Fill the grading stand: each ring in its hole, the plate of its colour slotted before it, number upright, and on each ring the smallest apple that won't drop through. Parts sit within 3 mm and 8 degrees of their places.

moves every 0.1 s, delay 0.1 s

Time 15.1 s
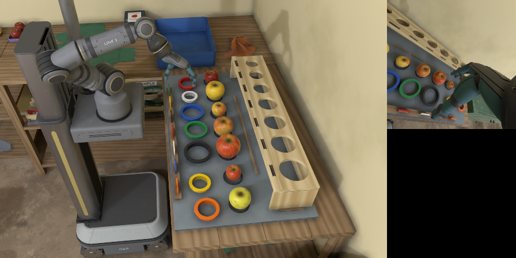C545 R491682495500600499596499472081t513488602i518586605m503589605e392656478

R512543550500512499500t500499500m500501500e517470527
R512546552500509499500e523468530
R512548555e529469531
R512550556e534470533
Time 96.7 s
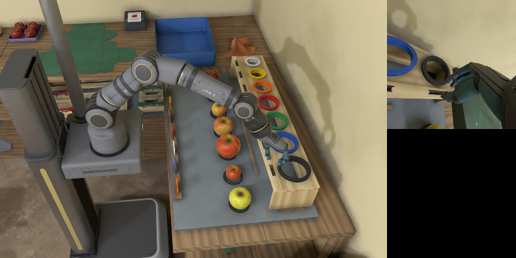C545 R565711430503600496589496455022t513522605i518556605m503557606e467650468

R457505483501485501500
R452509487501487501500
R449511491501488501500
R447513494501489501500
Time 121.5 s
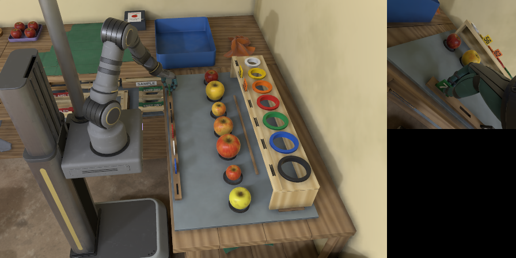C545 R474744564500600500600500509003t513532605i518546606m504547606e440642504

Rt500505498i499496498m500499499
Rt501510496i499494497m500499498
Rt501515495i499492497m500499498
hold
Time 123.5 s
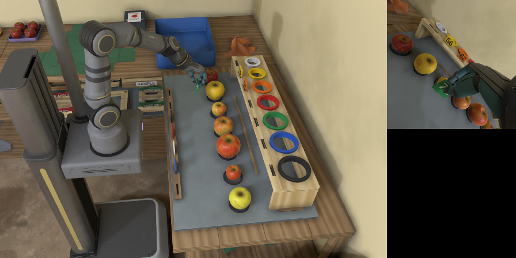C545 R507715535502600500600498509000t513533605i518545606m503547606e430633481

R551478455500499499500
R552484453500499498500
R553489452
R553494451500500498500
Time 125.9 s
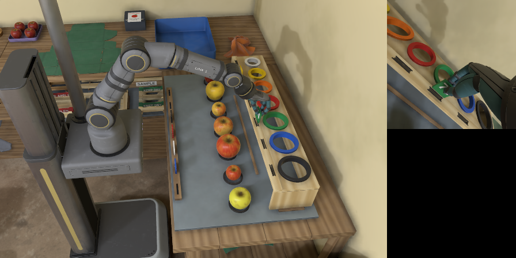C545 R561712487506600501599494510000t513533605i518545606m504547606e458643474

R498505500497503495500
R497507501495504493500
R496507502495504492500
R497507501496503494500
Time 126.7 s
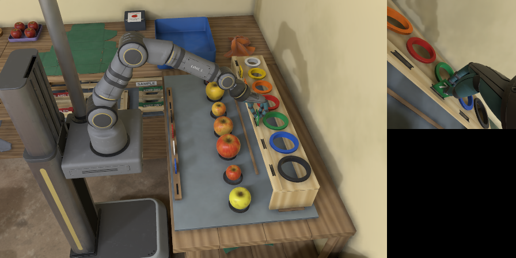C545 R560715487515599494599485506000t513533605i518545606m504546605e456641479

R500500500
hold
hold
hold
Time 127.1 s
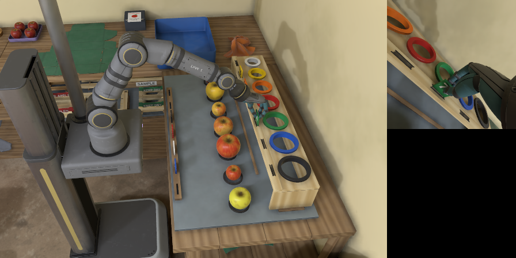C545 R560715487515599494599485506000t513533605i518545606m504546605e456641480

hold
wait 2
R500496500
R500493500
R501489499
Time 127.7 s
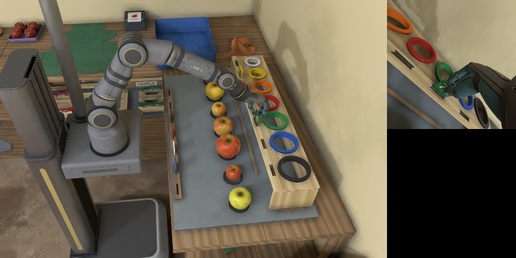C545 R560715487515599494599486506000t513533605i518545606m504546605e456641480

R500488499
R500491499
R500494499
hold
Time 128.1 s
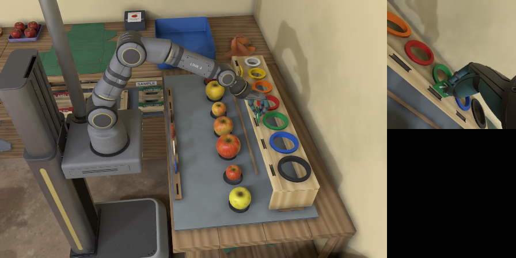C545 R560712487515599494599485506000t513533605i518545606m504546605e455641479

hold
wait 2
R501501500500500501500
R501503500501498504500
R501506500502497506500
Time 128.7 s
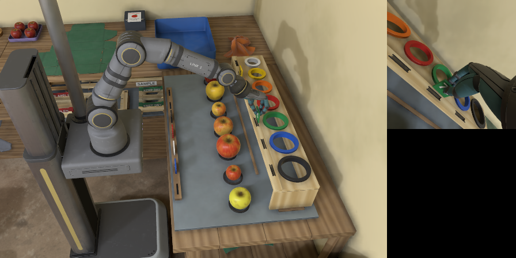C545 R560711487515599494599486506000t513533605i518545606m504546605e455641479

R501507499
R501508499
R501507500
R500508500
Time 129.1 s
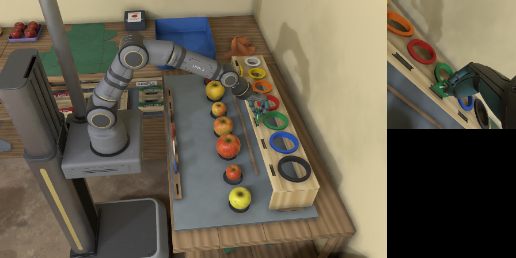C545 R560713487510599496599491508000t513533605i518545606m504546605e457642477

R500508500
R500508499
R500508499
R500507499
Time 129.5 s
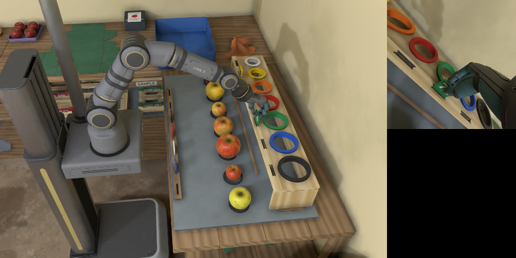C545 R560716487510599496599491508000t513533605i518545606m504546605e458642477

hold
hold
hold
hold
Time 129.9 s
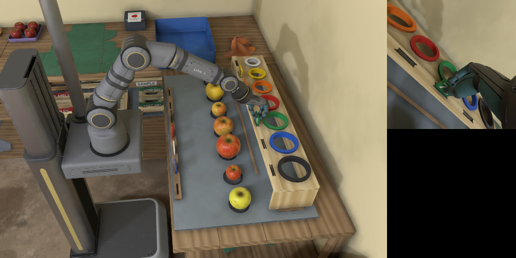C545 R560718487510599496599491508000t513533605i518545606m504546605e458643477

R500500500t501507498i499495498m500498499
R500501500t500501500i500499500m500499500
Rt500499500i500501500m500501500
Rt500499500i500502500m500502500
R500499499t500498500i500502500m500503500
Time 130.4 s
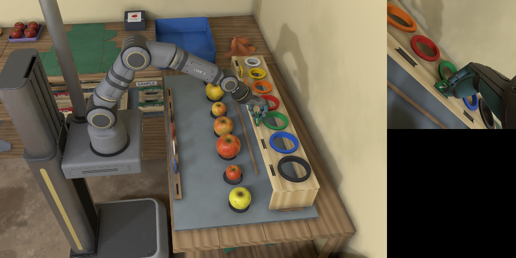C545 R560718487510599496599491508003t513531605i518546606m504547606e458643477

R500496500t500498500i500503500m500503500
R496485501t500493500i500508500m500508500
R490476504499500500500t500492499i500509499
R473477511497500500500m500506500
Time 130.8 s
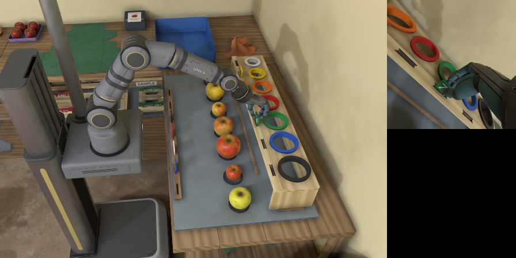C545 R560716488510599496599491508012t513527605i518551606m504552605e458642477

R457486517496500501500
R447496521495500501500i499501500
R446502521495500502500
R450506520495500502500
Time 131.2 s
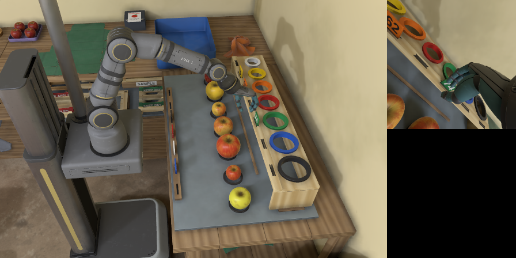C545 R548712492509599492599491509022t513522604i518557605m504557606e448637479

R453508519495500502500
R455509519495500501500
R454510519495500501500
R451512520494500502500
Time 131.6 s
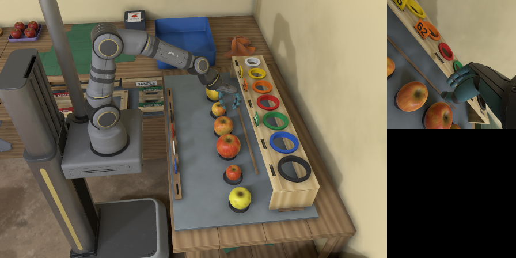C545 R533714498508599487599493509022t513522604i517556605m504557606e437634480

R447513521494500502500
R442515523493500502500
R438517525493500502500
R436520526492500502500
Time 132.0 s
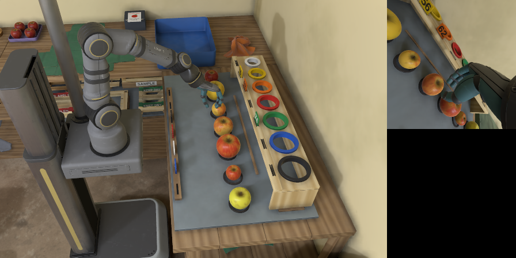C545 R517718505507598480599495510022t513522604i517556605m504557606e429633477

R435522527492500502500
R436524526492500502500
R437525526493500502500
R440528524494500502500
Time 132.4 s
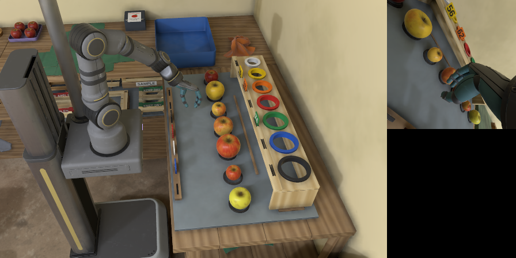C545 R497725513505596472599497510022t513522604i517556605m504557606e425632475

R445531522495500502500
R459532516496500502500
R475530510497500501500
R488522504
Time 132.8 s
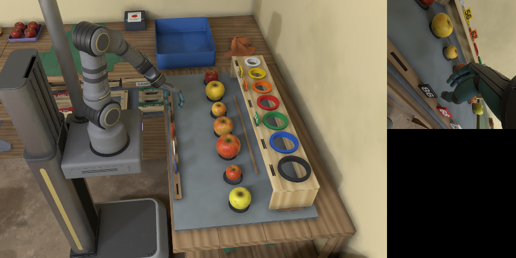C545 R480734519504594467599499510022t513522604i517556605m504557606e426633480

R496513501
hold
hold
hold
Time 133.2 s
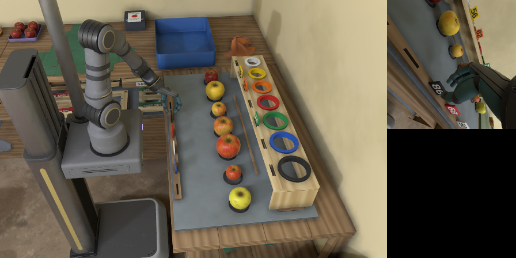C545 R478738520504594466599500510022t513522604i517556605m504557606e429633485

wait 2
R500507499t500502500i500497500m500497500
R500514498t500504500i500495500m500494500
R500519498i500495500
R501518498t500504500i500495500m500494500
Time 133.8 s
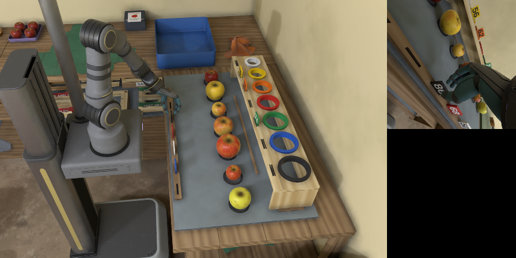C545 R478741520504594466599500510017t513524604i517553605m504553606e430634486

R501512499t500503501i500495500m500494500
Rt500503501i500495500m500494500
Rt500504500i500494500m500494500
Rt500506500i500494500m500495500
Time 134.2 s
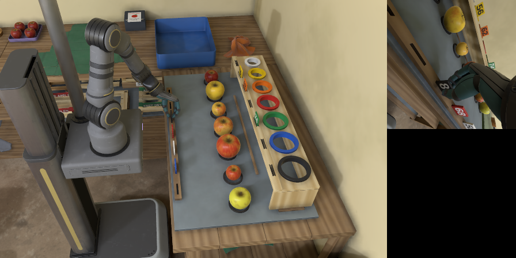C545 R478744520504594466599500510007t513528605i517548606m504546606e433635489

Rt500506500i500495500
Rt500503499i500498499m500498499
Rt500507497i500496498m500497498
Rt501511496i500494497m500496497
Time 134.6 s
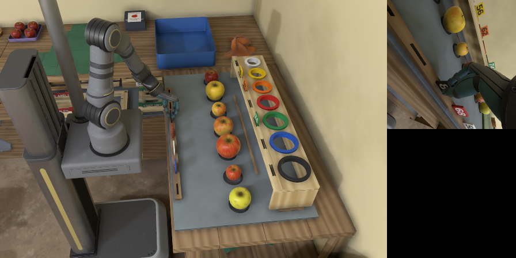C545 R478744520504594466599500510002t513529605i518544606m503544606e433635489

Rt501513495i500495497
R500500499i499496497
R501498499
R507488496i499495497
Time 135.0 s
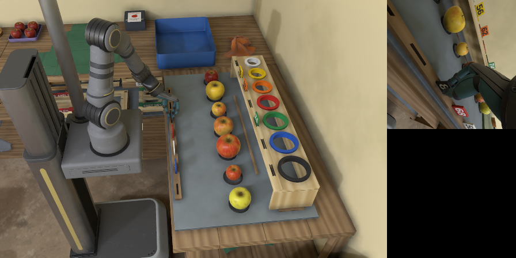C545 R478744520504594466599500510001t513530604i518544606m503544605e433635489

R515477490
R529471477500501502500t501510497m501495498
R540470465500502503500
R547474457500502504500
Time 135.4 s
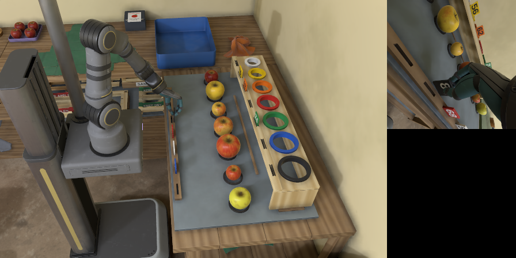C545 R483738516503594466600501510000t513531604i517545605m504544606e430633485

R547477454499502505500
R545480454499502506500
R543482455499503506500
R542482457499503506500
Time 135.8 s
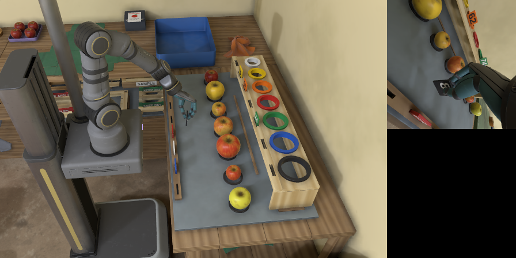C545 R495732505497594465600506508000t513531604i517545605m504544606e428632478

R541483458499503506500
R541483458499502505500
R542483457500502505500
R543483455
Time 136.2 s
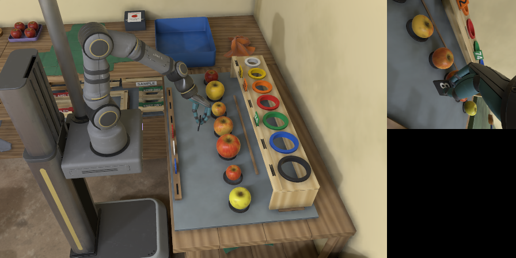C545 R509726490489593465599513504000t513531604i517545605m504544606e430633477

R545483453500501502500
R547482450
R549481447499499498500
R550481445500499495500
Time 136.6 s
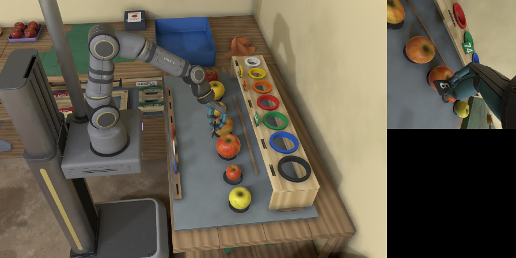C545 R523721476486593465599516503000t513531604i517545605m504544606e436633478

R550481444500498493500
R550481444500497491500
R550482445500497490500
R550482445500496490500
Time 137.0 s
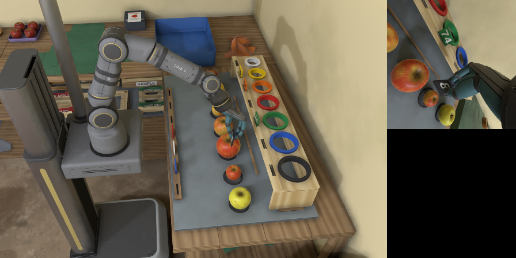C545 R538715460493594466599509505000t513531604i517545605m504544606e444636477

R550483445501497490500
R550484445501497490500
R549486446501497491500
R544490451500498493500
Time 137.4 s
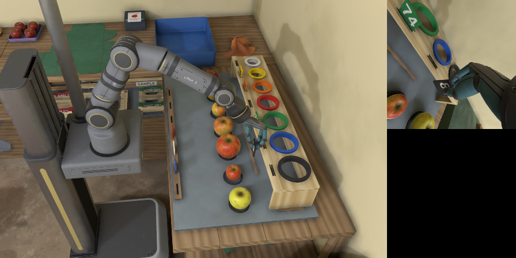C545 R554710443503594466600500508000t513531604i517545605m504544606e453640472

R538495458
R527503471500499497500
R516510483
R508511492
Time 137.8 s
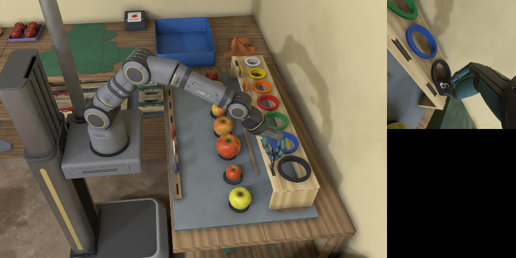C545 R566709431508594467599495509000t513531604i517545605m504544606e462646464

R503509497
hold
hold
hold
